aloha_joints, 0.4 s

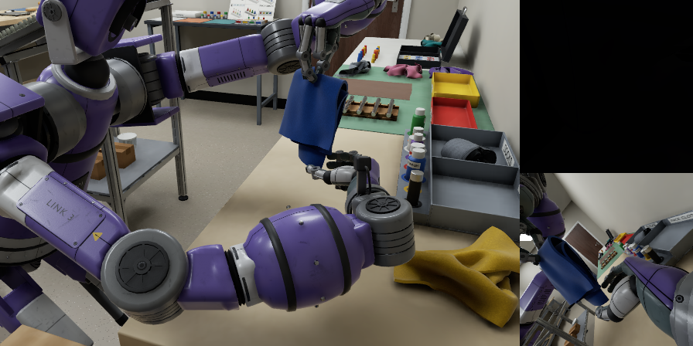R joints 102 14 -57 58 138 -79 6, 509 88 143, -86 49 -14, 50 87 0, 36, tips 15 21 124, 24 72 125, 6 72 125, -10 40 66. L joints 134 29 -58 65 137 -115 -61, 473 112 293, -13 -16 -98, 59 78 -20, 1, tips 14 -32 125, 26 -46 124, 6 -48 125, -10 -43 56. Torso joints 303. Base. Camera 629 -566 455, -30 84 -45, 94 34 0
[2.339, 0.510, -1.004, 1.128, 2.395, -2.014, -1.071, 0.01, 0.014, -0.032, 0.125, 0.026, -0.046, 0.124, 0.006, -0.048, 0.125, -0.010, -0.043, 0.056, 1.775, 0.245, -0.997, 1.020, 2.411, -1.384, 0.107, 0.38, 0.015, 0.021, 0.124, 0.024, 0.072, 0.125, 0.006, 0.072, 0.125, -0.010, 0.040, 0.066, 0.303, 0.000, 0.000, 0.000]

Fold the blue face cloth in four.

[2.341, 0.509, -1.004, 1.126, 2.396, -2.015, -1.070, 0.00, 0.018, -0.064, 0.112, 0.019, -0.034, 0.118, 0.005, -0.035, 0.117, -0.010, -0.042, 0.056, 1.753, 0.269, -1.002, 1.116, 2.402, -1.324, 0.143, 0.38, 0.015, 0.021, 0.124, 0.024, 0.073, 0.125, 0.006, 0.072, 0.126, -0.010, 0.040, 0.067, 0.302, 0.000, 0.000, 0.000]
